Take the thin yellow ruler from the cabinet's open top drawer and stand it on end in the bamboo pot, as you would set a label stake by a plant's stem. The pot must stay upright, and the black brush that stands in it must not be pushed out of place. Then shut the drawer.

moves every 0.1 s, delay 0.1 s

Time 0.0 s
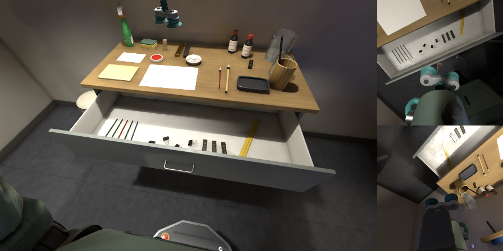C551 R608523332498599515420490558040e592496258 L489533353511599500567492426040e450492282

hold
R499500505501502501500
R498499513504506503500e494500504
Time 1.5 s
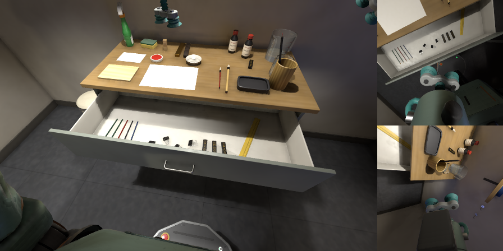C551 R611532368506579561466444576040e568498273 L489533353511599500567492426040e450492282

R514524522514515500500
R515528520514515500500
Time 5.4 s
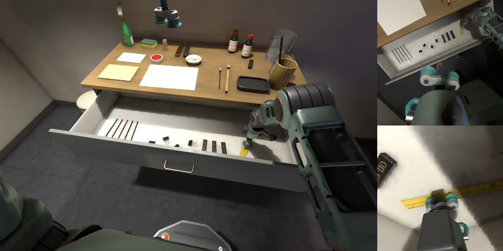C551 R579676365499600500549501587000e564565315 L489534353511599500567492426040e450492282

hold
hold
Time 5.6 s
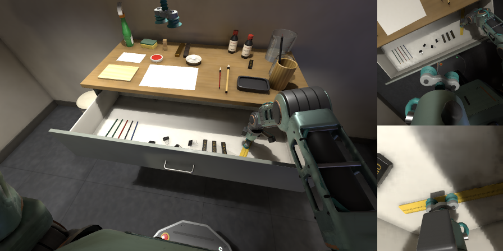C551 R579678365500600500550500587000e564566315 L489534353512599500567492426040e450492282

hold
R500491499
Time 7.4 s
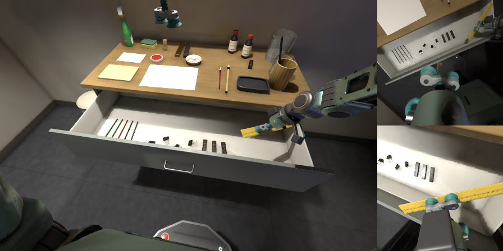C551 R575619348464589528591527532000e587511284 L489534353512599500567492426040e450492282

R508458514501514513500
R510457518502514513500
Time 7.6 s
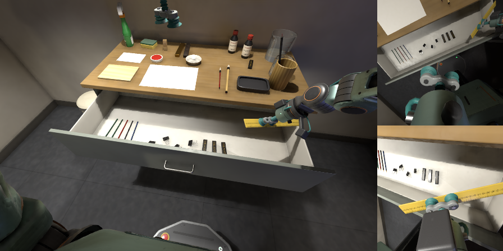C551 R576611350459585532591535523000e592508279 L489534353512599500567492426040e450492282

R511456521502514513500
R511456523502513514500
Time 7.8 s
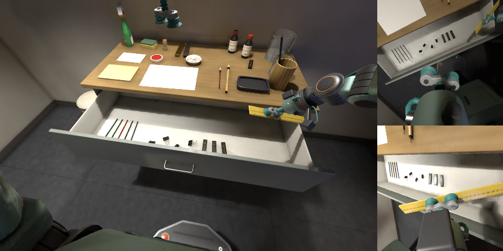C551 R579602354455581538589543514000e597507275 L489534353512599500567492426040e450492282

R512455525503513515500
R513455527504513515500
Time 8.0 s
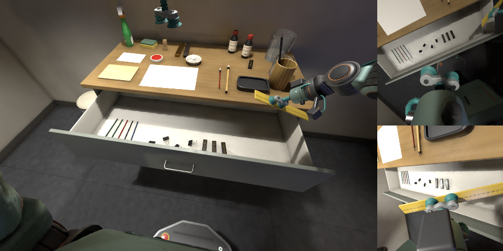C551 R581592359450575543585552506000e602508272 L489534353512599500567492426040e450492282

R514455527505512514500
R514455527505512514500
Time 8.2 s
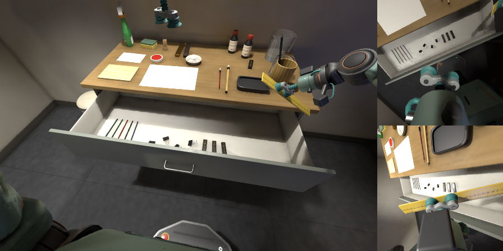C551 R584583364447569550579561500000e606509269 L489534353511599500567492426040e449492282

R514456528505512515500
R514456529506512515500
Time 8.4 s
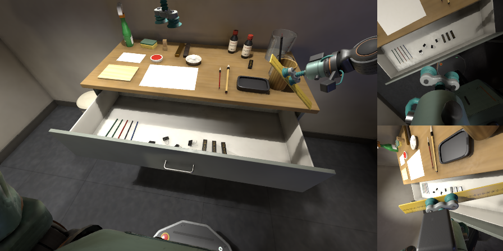C551 R587573370445561557572569495000e610511268 L489534353511599500567492426040e449492282

R514458529506512515500
R515459529506511515500
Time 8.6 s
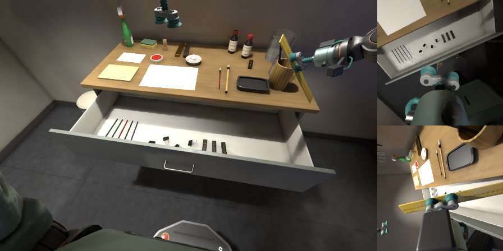C551 R591564376444553563564577493000e613514268 L489534353511599500567492426040e449492282

R515458529506511515500
R514460529506511515500
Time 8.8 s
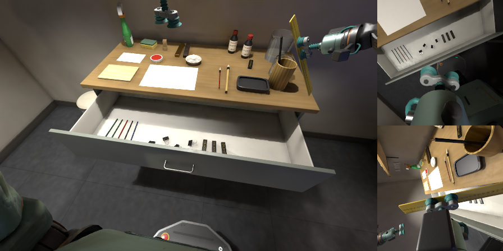C551 R594555382444544570554584491000e615517270 L489533353511599500567492426040e449492282

R513461530506511515500
R512465530506511515500
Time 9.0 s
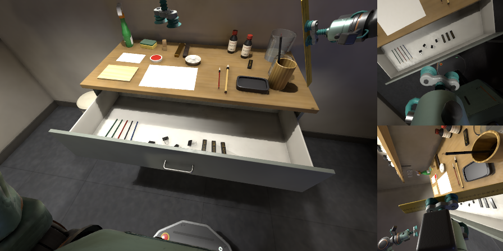C551 R597547388445535576544589490000e614520272 L488533353511599500567493426040e447492282

R511469530506510515500
R509474531506510516500
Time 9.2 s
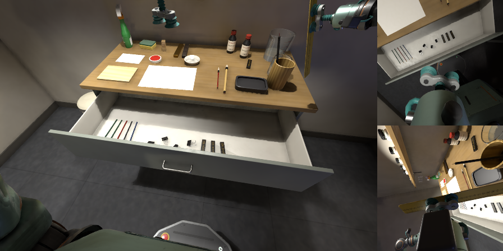C551 R598540394447526581532594491000e612523276 L486533353511599500567493426040e442492283

R506480532506510515500
R505487532506510514500
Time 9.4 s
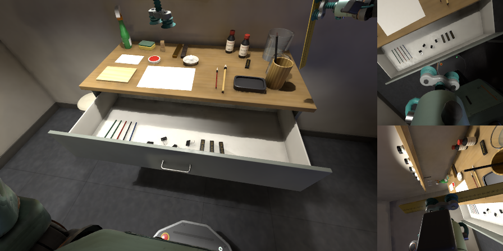C550 R600535401450516585520598493000e608527281 L484533354511599500567493426040e438492283

R504493530506509514500
R502499523505507511500
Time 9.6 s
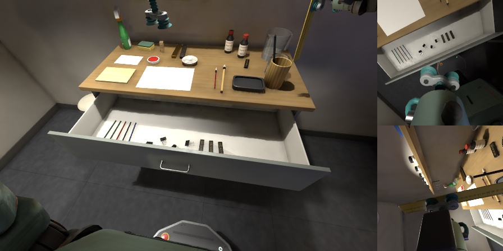C550 R601532407455508589509599496000e605532286 L481534354511599500567492426040e434492284

R500502516503505507500
R499502508502503504500
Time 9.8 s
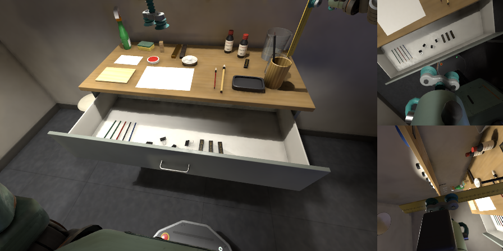C550 R603532412458502591502600499000e605535289 L480534354511599500567492426040e434492283

hold
hold
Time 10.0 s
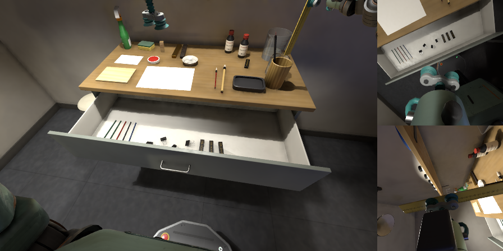C550 R604532413460500592500600500000e606535289 L481534354512599500567492426040e437492283

hold
hold
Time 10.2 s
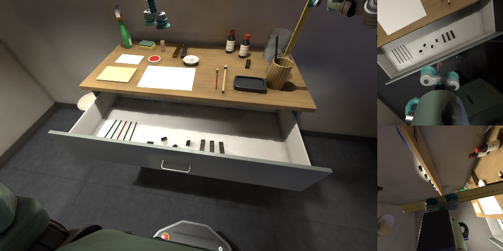C551 R605532413460500592500600500000e609536289 L483534354512599500567492426040e440492283

hold
hold
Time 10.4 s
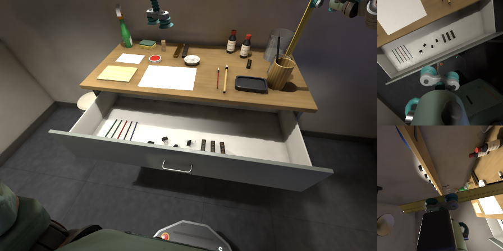C551 R607532412460500592500600500000e612536288 L485534353512599500567492426040e444492282

hold
R504502499
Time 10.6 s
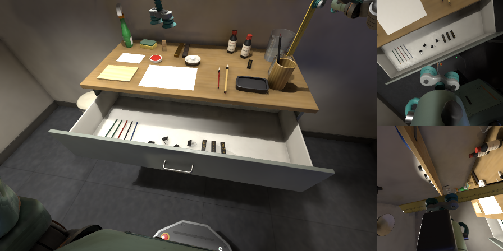C551 R609532412460500592500600500000e614537288 L486534353512599500567492426040e446492282

R505503499
R504502499
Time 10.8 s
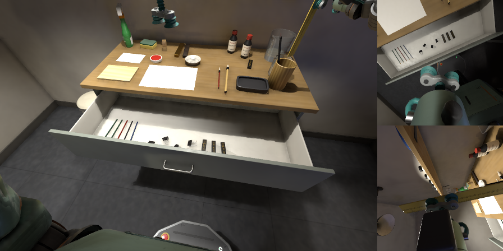C551 R610532412460500592500600500000e614537288 L487534353511599500567492426040e447492282

hold
hold
